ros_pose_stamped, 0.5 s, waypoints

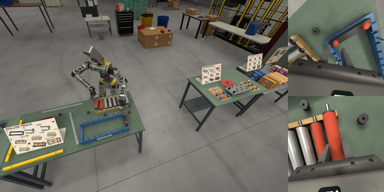R 459 132 72, 29 23 -93, 62 -78 0, 37. L 495 572 156, 1 0 -100, 100 -7 1, 34. Base. Camera 1254 1074 1314, -67 -22 -71, -35 94 3
right_pose: {position: {x: 0.4591, y: 0.1322, z: 0.0718}, orientation: {x: -0.926, y: -0.325, z: -0.180, w: 0.063}}
right_gripper: {position: 0.0369}
left_pose: {position: {x: 0.4955, y: 0.5717, z: 0.1565}, orientation: {x: 0.733, y: 0.680, z: 0.002, w: 0.002}}
left_gripper: {position: 0.0337}
base: {forward: 0.0000, left: 0.0000, turn_left: 0.000}

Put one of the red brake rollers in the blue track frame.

right_pose: {position: {x: 0.4594, y: 0.1318, z: 0.0948}, orientation: {x: -0.926, y: -0.325, z: -0.181, w: 0.063}}
right_gripper: {position: 0.0268}
left_pose: {position: {x: 0.4954, y: 0.5719, z: 0.1565}, orientation: {x: 0.733, y: 0.680, z: 0.002, w: 0.002}}
base: {forward: -0.0001, left: 0.0000, turn_left: 0.000}
